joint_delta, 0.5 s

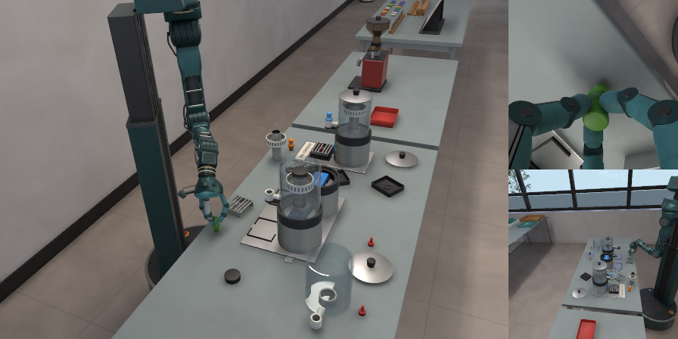R joints 81 -1 101 -18 -47 -148, 129 -421 51, 8 -28 -96, 25 94 -25, 13, tips 0 -11 151, 14 8 151, -16 9 151. Torso joints 711. Base. Camera 214 -1625 1008, 4 84 -54, 100 -8 -5

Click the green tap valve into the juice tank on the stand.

R475528596511372468487t500518489i474485482m525486483 B500500500
